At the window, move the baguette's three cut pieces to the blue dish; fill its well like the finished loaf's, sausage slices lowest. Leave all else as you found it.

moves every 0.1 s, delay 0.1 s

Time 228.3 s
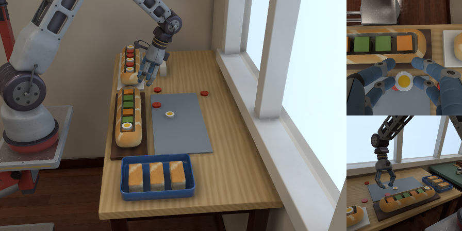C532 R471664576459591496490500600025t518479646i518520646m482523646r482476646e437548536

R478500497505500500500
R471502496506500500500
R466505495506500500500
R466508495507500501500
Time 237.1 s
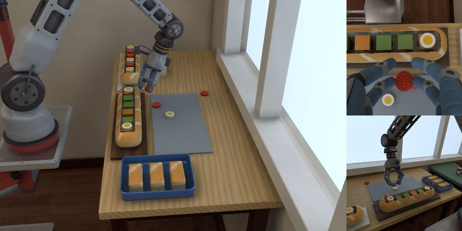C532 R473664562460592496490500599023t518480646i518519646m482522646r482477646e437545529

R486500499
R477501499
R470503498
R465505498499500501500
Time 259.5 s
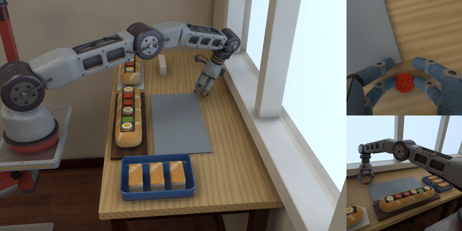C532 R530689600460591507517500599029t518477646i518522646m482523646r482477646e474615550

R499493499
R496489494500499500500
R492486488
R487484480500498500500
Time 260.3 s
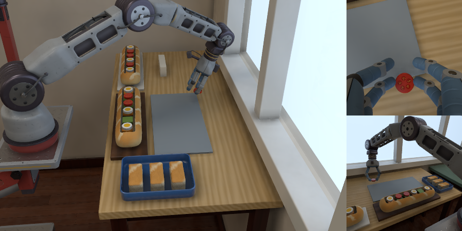C532 R520678585460591505512499599029t518477646i518522646m482523646r482477646e469588543

R473485461499496500500
R473486461499496500500
R473487461500496500500
R473488460500496500500
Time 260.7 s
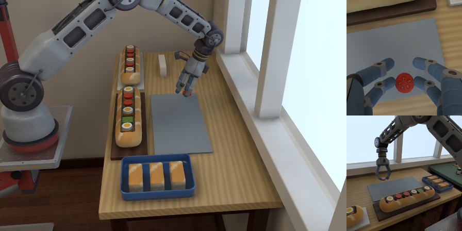C532 R508672568460592503506499600029t518477646i518522646m482523646r482477646e461568534

R472488461499496501500
R472489461499496501500
R473489461499496500500
R473490460499496500500
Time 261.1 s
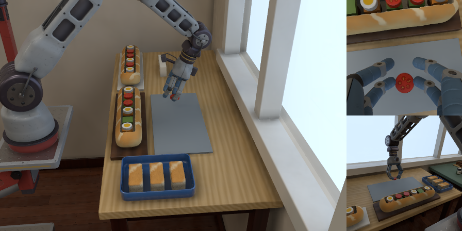C532 R495667551460591501500499600029t518477646i518522646m482523646r482477646e452555525

R473491461500496500500
R474492461500496501500
R475493463499496501500
R479496469499496500500
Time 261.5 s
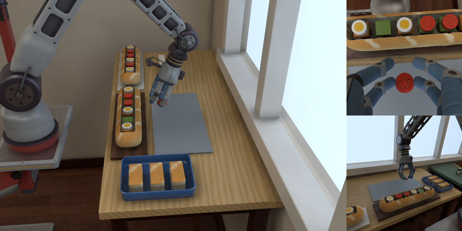C532 R484664534459591498495499600029t518477646i518522646m482523646r482477646e443545516

R482499476
R488502484500498500500
R493504489
hold
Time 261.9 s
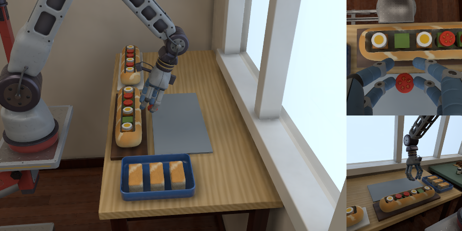C532 R477664524460592497491499600029t518477646i518522646m482523646r482477646e437540511

R499501499
hold
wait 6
R499500500
R494500499
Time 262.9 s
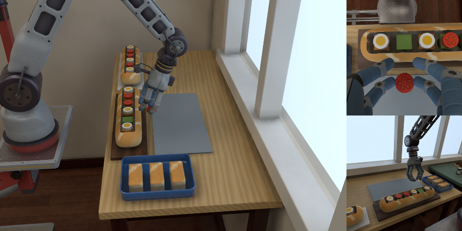C532 R476664524460592497491500600029t518477646i518522646m482523646r482477646e437540510

R486500498
R477501498
R469503498
R464505497
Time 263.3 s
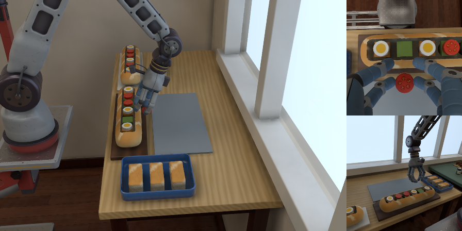C532 R470664523460592497491500600029t518477646i518522646m482523646r482477646e433538510

R464508496
R474512497
R485515499499500501500
R494513500
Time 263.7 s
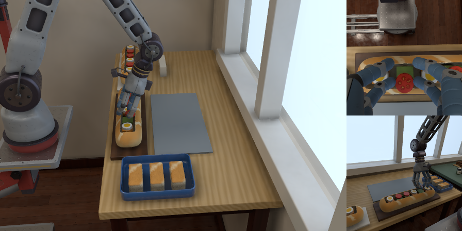C532 R456668522460592497491500600029t518477646i518522646m482523646r482477646e427535509

R498508500
R500503500
hold
R501500500
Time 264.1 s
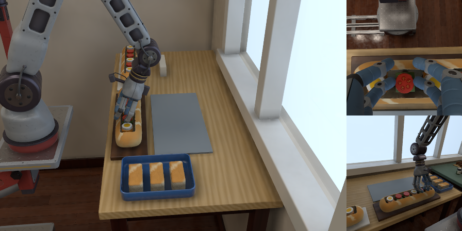C532 R454672522459591496490500600029t518477646i518522646m482523646r482477646e430536510

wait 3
Ri500501500m500499500r500501500
Rt500498501i500504501m500502501r500498501
Rt500496501i500506501m500504501r500496501
Rt500495501m500505501r500496501
hold
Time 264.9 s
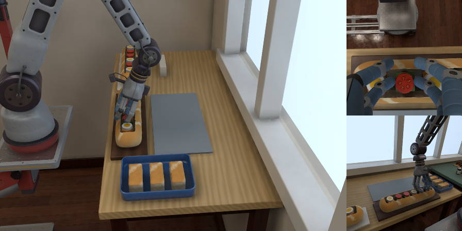C532 R455672522459591496490500600033t518475646i518524646m482525646r482475647e430536510

Rm500502500r500498500
R500497500
R500492500
R503485501
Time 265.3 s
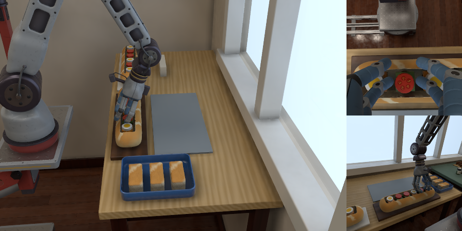C532 R455672522459591496490500600039t518472647i518527646m482528647r482473647e430536510

R507479503
R515474507
R524470512500500501500
R530467515
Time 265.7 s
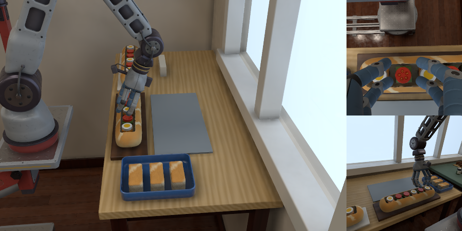C532 R458663523460591496491500600040t518472647i518527646m482528647r482472647e425534509

R534466516500500501500
R535467516500500502500
R535469517
R531474515
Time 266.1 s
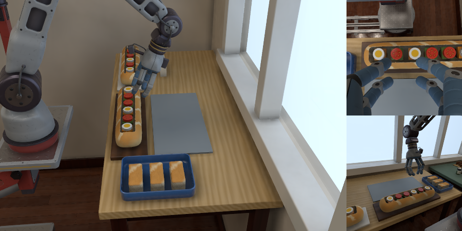C532 R472648530458591496490500600040t518472647i518527646m482528647r482472647e427535511

R526480512500500501500
R519487509
R513494507
R507498504
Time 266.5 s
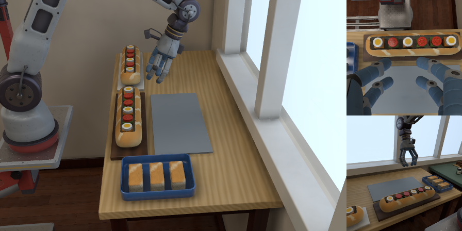C532 R484639535457590495490500600040t518472647i518527646m482528647r482472647e432538513

R503500502
hold
hold
hold
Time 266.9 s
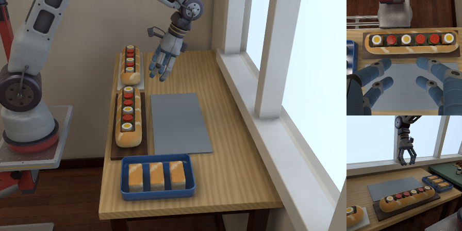C532 R486638537457590496490500600040t518472647i518527646m482528647r482472647e433539514

hold
hold
hold
hold
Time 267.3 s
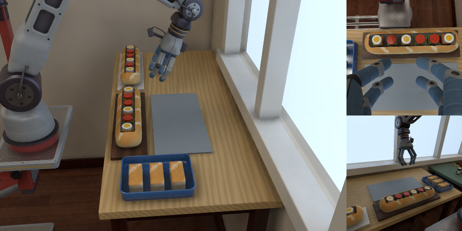C532 R486638536457590496490500600040t518472647i518527646m482528647r482472647e433539514

hold
hold
hold
hold
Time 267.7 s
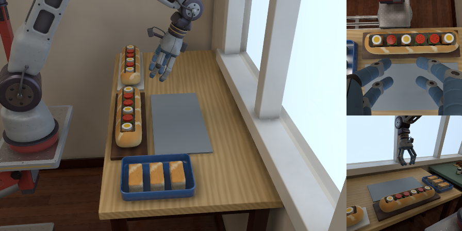C532 R486638536457590496490500600040t518472647i518527646m482528647r482472647e433539514

done
